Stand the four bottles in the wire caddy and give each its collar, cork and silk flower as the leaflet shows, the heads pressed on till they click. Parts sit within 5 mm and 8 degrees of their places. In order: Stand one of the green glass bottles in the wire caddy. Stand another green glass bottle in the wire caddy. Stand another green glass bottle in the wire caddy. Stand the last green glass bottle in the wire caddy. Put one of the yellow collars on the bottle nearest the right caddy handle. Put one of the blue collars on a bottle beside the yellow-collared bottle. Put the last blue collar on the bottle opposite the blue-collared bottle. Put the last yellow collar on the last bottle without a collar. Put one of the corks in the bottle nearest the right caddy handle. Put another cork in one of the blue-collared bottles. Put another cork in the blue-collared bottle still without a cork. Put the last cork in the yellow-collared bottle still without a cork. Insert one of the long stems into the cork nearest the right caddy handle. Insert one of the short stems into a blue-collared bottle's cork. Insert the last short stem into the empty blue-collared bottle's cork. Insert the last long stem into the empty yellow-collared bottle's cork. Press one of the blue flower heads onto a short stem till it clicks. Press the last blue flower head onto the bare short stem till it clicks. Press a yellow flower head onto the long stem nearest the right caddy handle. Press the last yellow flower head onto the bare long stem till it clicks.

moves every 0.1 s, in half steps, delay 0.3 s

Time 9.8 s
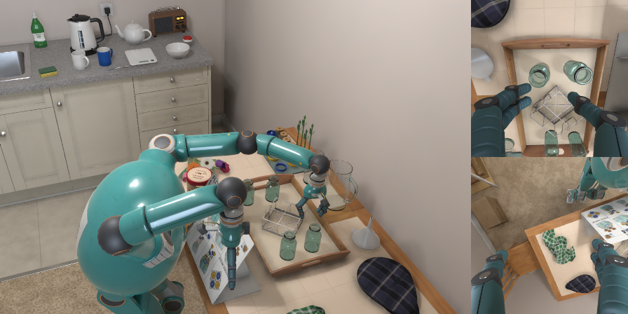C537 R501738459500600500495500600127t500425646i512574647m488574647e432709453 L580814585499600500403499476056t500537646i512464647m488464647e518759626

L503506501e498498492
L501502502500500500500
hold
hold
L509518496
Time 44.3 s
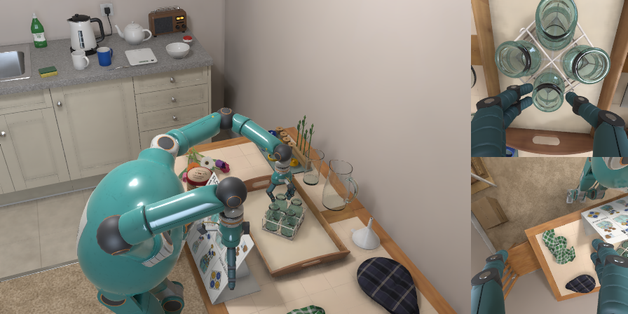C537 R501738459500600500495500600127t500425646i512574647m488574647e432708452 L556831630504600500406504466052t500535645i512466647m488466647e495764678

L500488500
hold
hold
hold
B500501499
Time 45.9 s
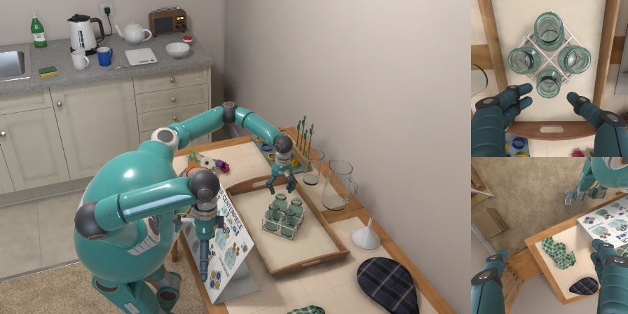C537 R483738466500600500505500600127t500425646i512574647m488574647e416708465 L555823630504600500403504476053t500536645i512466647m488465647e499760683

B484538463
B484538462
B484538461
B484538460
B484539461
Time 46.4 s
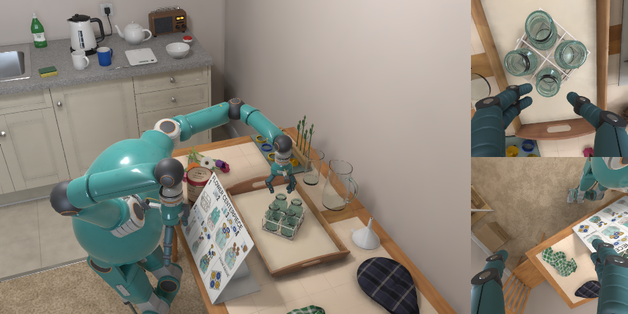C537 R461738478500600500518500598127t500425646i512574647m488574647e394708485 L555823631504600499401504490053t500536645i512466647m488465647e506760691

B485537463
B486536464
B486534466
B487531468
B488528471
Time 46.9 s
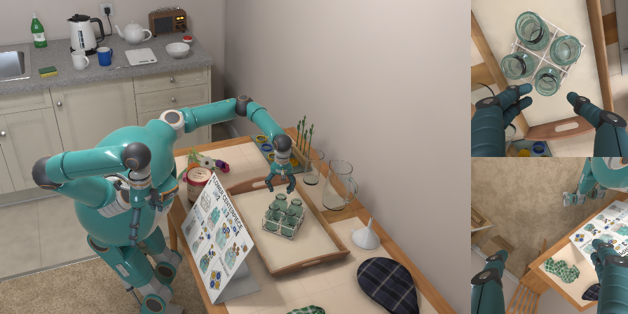C537 R439738494500600500533500595127t500425646i512574647m488574647e374708511 L554823632504600498400504504053t500536645i512466647m488465647e515760698

B489525474
B490522478
B492519481
B494515485
B495511489
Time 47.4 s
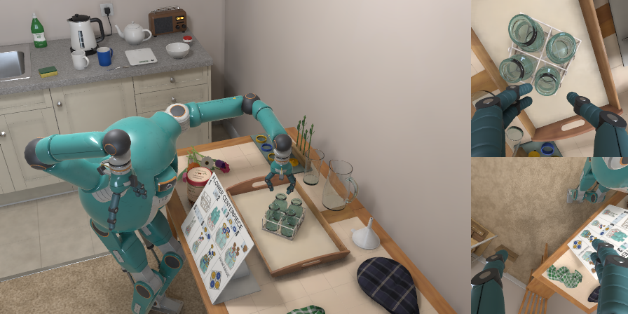C537 R424738508500600500543500590127t500425646i512574647m488574647e361708533 L554823632504600498401504515053t500536645i512466647m488465647e523760702

B497506493
hold
hold
hold
hold
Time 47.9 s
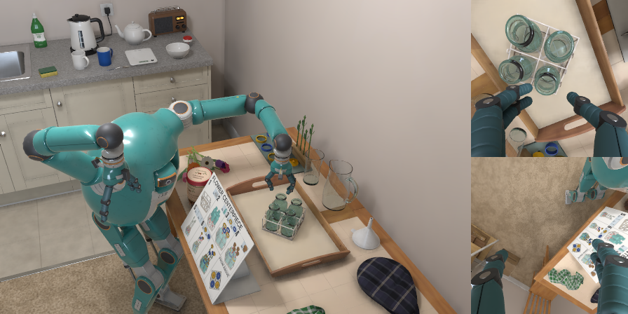C537 R419738514500600500547500588127t500425646i512574647m488574647e356708543 L554823632504600498402504520053t500536645i512466647m488465647e526760704

hold
E502500
E517500
E543501
E576502
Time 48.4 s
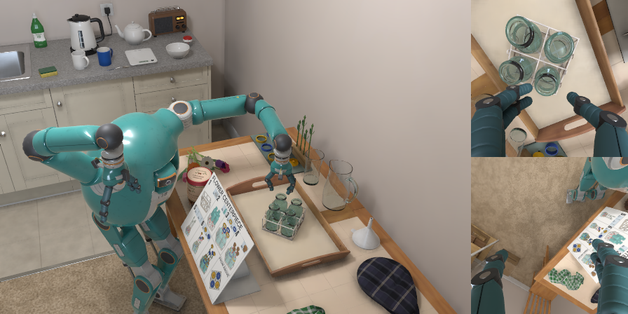C537 R419738514500600500547500588127t500425646i512574647m488574647e356708543 L554823632504600498402504520053t500536645i512466647m488465647e526760704

E607503
E632503
E648504
E653504
E649504
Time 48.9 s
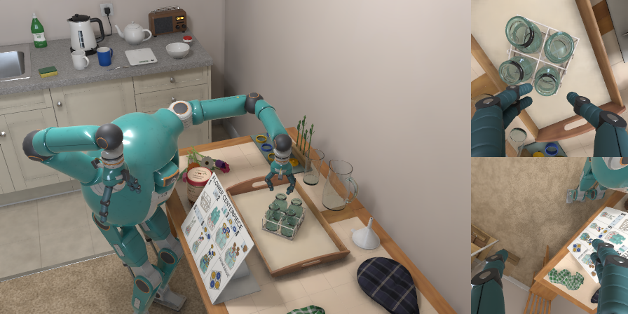C537 R419738514500600500547500588127t500425646i512574647m488574647e356708543 L554823632504600498402504520053t500536645i512466647m488465647e526760704

E633503
E608503
E575502
hold
hold
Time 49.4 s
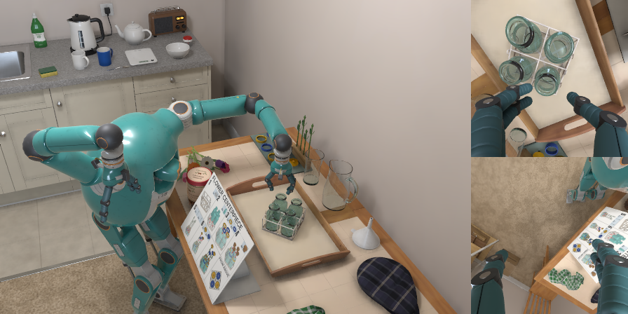C537 R419738514500600500547500588127t500425646i512574647m488574647e356708543 L554823632504600498402504520053t500536645i512466647m488465647e526760704

hold
hold
hold
hold
hold
L501500517500492500500t500507501i500493500m500493500
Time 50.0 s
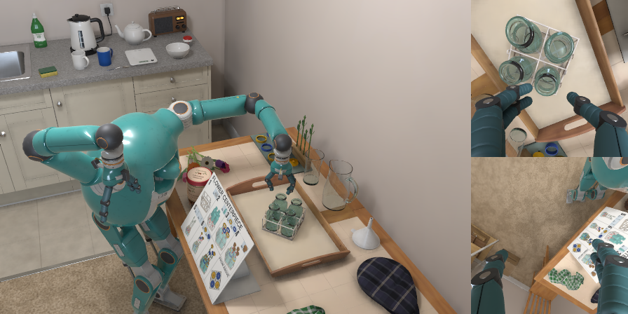C537 R419738514500600500547500588127t500425646i512574647m488574647e356708543 L554823632504600498402504520053t500536645i512466647m488465647e526760704

L501500536500482500500i500492500
L502500558500474500500t500506500
L503500573499468502500i500497500
L502500583499464502500
L503500587499462502500
L504500590500464500500
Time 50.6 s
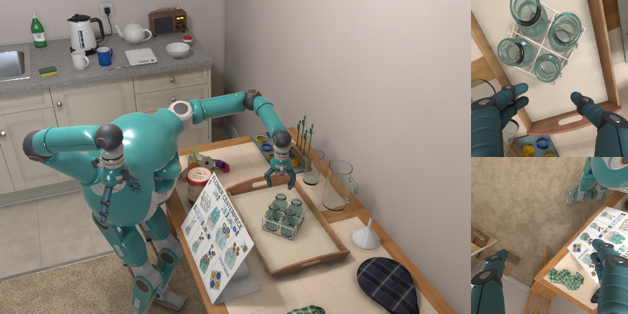C537 R419738514500600500547500588127t500425646i512574647m488574647e356708543 L554823641504600498400504505067t500542646i512459647m488459647e525759710

L503500592500464500500
L501500585499464502500
L503500581499462502500
L504500583499462502500
L502500589501464503500
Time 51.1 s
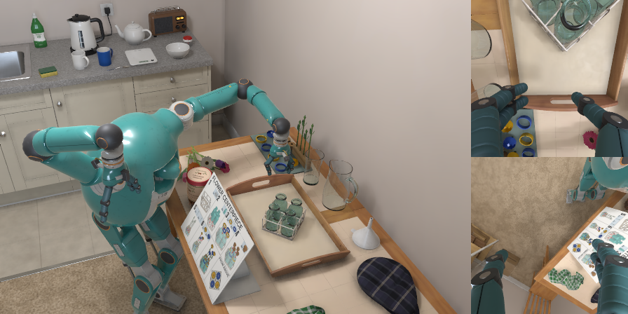C537 R419738514500600500547500588127t500425646i512574647m488574647e356708543 L555823665504600499404503471068t500543645i512458647m488459647e516756729

L503500594502464501500
L505500594500462500500
L504504590500464500500
L503510587499464502500
L502518583499464502500
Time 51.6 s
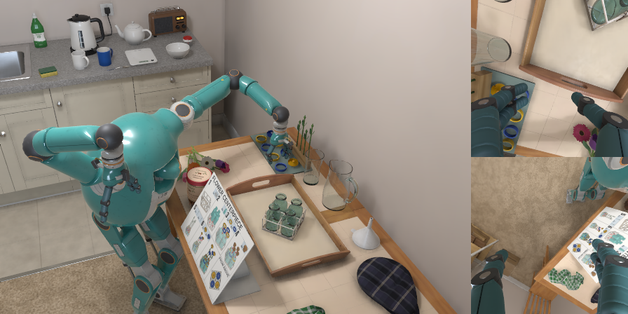C537 R419738514500600500547500588127t500425646i512574647m488574647e356708543 L556823689502600500420502440068t500543645i512458647m488459647e505751742

L502522583500464500500
L503532587500464500500
L503542592500464500500
L503548585500464500500
L503552579500464500500
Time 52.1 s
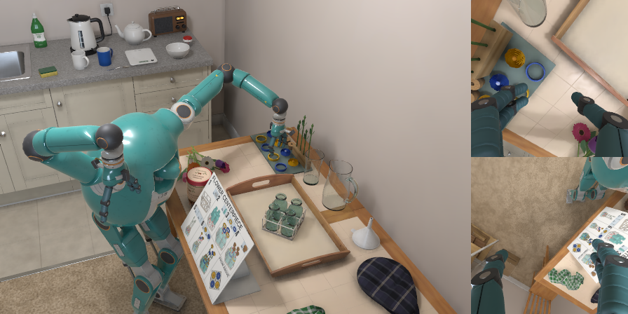C537 R419738514500600500547500588127t500425646i512574647m488574647e356708543 L557827713502600499445501416068t500543645i512458647m488459647e495747749

L503548566502470501500
L503540554502476501500
L501530536500482500500
L501520523500488500500
L500510513500494500500
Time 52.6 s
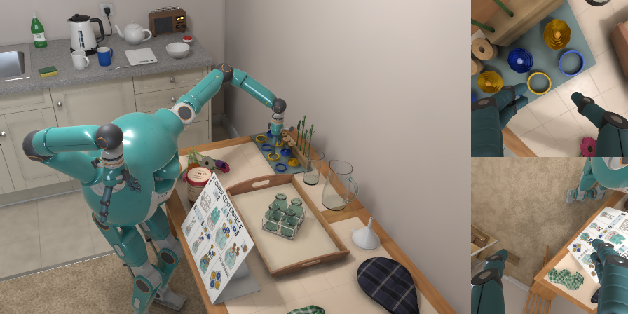C537 R419738514500600500547500588127t500425646i512574647m488574647e356708543 L558840734501600500474500403068t500543645i512458647m488459647e492747751

hold
hold
hold
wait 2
L501498498
hold
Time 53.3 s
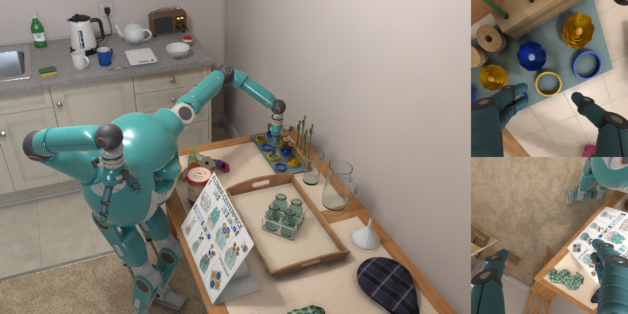C537 R419738514500600500547500588127t500425646i512574647m488574647e356708543 L558844738501600500482500402068t500543645i512458647m488459647e493749751

L501500498
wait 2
L499520502
L499542504
L499554504
L499554502
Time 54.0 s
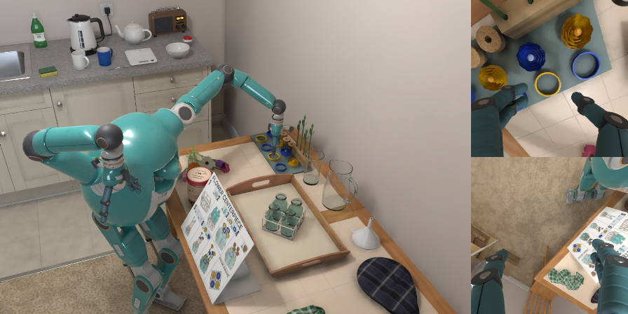C537 R419738514500600500547500588127t500425646i512574647m488574647e356708543 L558844738501600500482500402068t500543645i512458647m488459647e493749751

L500544500
L500530500
L500514500
hold
hold
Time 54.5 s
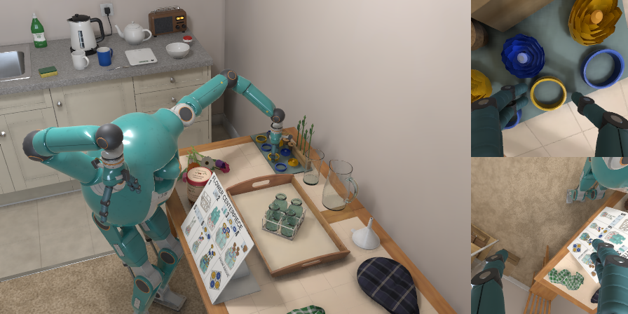C537 R419738514500600500547500588127t500425646i512574647m488574647e356708543 L558857739500600500482500402068t500543645i512458647m488459647e497754749

hold
hold
Lm500499500
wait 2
Lt500495500i500505500m500505500
hold
Lt500495500m500505500
L500502500t500495500i500505500m500505500
Lt500495500i500505500m500505500
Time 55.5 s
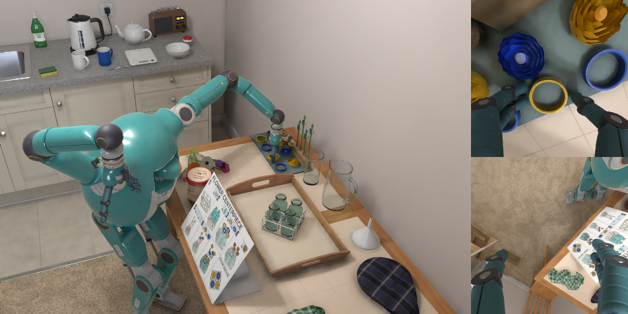C537 R419738514500600500547500588127t500425646i512574647m488574647e356708543 L558858739501600500482500402064t500541645i512460647m488460647e498755749

Lt500495500i500505500m500505500
Lt500501500i500505500m500501500
Lt500499500i500501500m500501500
Lt500495499i500503499m500504499
Lt500490498i500505499m500506499
L499490497t500490498i500507499m500507499
L499466497m500507499
L501442485498504499500i500507499m500508499
